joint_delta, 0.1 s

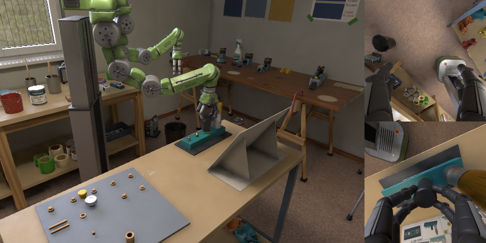R joints -6 15 31 63 126 140 112, 569 -146 137, 0 0 -100, 94 35 0, 28, tips 18 -23 146, 18 22 145, -18 22 146, -18 -22 146. L joints 38 -11 76 53 106 164 158, 416 457 232, 0 0 -100, 0 -100 0, 126, tips 18 74 147, 18 -74 147, -18 -74 147, -18 74 147. Torso joints 812. Base. Camera 360 -1446 751, 5 90 -44, 100 -4 2

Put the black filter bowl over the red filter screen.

R500502494509491513562485t500513496i500481493m500480492r500519493 L500499501500500500499500 B500500500
